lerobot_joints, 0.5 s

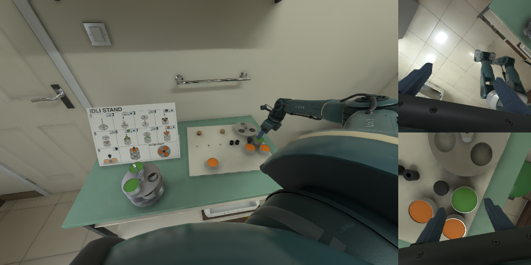R joints 57 86 -84 62 -72 56 -34, 360 -670 84, 17 2 -98, 8 -100 0, 68. L joints 22 135 0 107 138 -99 12, 277 401 502, 0 0 -100, 0 -100 0, 110. Torso joints 421. Base. Head -34 41. Camera 99 -48 597, 62 -42 -66, -56 -83 0
{"right_j1.pos": 56.6, "right_j2.pos": 85.6, "right_j3.pos": -84.2, "right_j4.pos": 62.4, "right_j5.pos": -72.4, "right_j6.pos": 56.2, "right_j7.pos": -33.7, "right_grip.pos": 62, "left_j1.pos": 21.9, "left_j2.pos": 134.6, "left_j3.pos": 0.0, "left_j4.pos": 107.0, "left_j5.pos": 137.9, "left_j6.pos": -99.5, "left_j7.pos": 12.2, "left_grip.pos": 100, "t1.pos": 420.9, "forward.pos": 0.0, "left.pos": 0.0, "turn_left.pos": 0.0, "pan.pos": -34.4, "tilt.pos": 41.3}

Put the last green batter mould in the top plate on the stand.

{"right_j1.pos": 55.5, "right_j2.pos": 84.7, "right_j3.pos": -84.6, "right_j4.pos": 61.2, "right_j5.pos": -71.5, "right_j6.pos": 54.5, "right_j7.pos": -34.5, "right_grip.pos": 62, "left_j1.pos": 21.9, "left_j2.pos": 134.6, "left_j3.pos": 0.0, "left_j4.pos": 107.0, "left_j5.pos": 137.9, "left_j6.pos": -99.5, "left_j7.pos": 12.2, "left_grip.pos": 100, "t1.pos": 420.9, "forward.pos": 0.0, "left.pos": 0.0, "turn_left.pos": 0.0, "pan.pos": -34.3, "tilt.pos": 41.3}
